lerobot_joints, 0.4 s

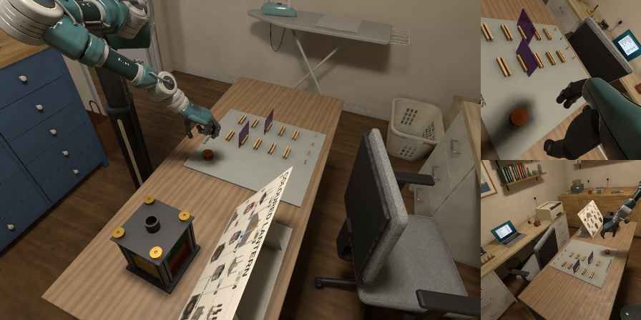R joints 48 121 -94 137 24 -19 65, 266 -386 155, -1 -1 -100, 100 0 -1, 61, tips 15 9 124, 24 85 125, 6 85 125, -10 40 67, -21 39 60. Torso joints 819. Base. Camera 289 -1145 769, 10 71 -70, 99 -13 2
{"j1.pos": 47.6, "j2.pos": 120.9, "j3.pos": -94.0, "j4.pos": 137.5, "j5.pos": 23.7, "j6.pos": -19.0, "j7.pos": 64.7, "grip.pos": 63, "thumb_x.pos": 14.7, "thumb_y.pos": 8.8, "thumb_z.pos": 124.3, "index_x.pos": 23.9, "index_y.pos": 84.8, "index_z.pos": 125.4, "middle_x.pos": 6.0, "middle_y.pos": 84.6, "middle_z.pos": 125.3, "ring_x.pos": -9.8, "ring_y.pos": 40.2, "ring_z.pos": 66.6, "little_x.pos": -20.8, "little_y.pos": 39.1, "little_z.pos": 59.7, "t1.pos": 818.9, "forward.pos": 0.0, "left.pos": 0.0, "turn_left.pos": 0.0}

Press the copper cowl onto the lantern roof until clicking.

{"j1.pos": 58.0, "j2.pos": 108.9, "j3.pos": -110.0, "j4.pos": 133.1, "j5.pos": 8.6, "j6.pos": -20.5, "j7.pos": 68.2, "grip.pos": 64, "thumb_x.pos": 14.8, "thumb_y.pos": 8.5, "thumb_z.pos": 124.3, "index_x.pos": 23.6, "index_y.pos": 85.3, "index_z.pos": 125.4, "middle_x.pos": 6.1, "middle_y.pos": 84.4, "middle_z.pos": 125.2, "ring_x.pos": -9.9, "ring_y.pos": 40.2, "ring_z.pos": 66.8, "little_x.pos": -21.4, "little_y.pos": 39.5, "little_z.pos": 59.3, "t1.pos": 818.9, "forward.pos": 0.1, "left.pos": -0.1, "turn_left.pos": 0.0}
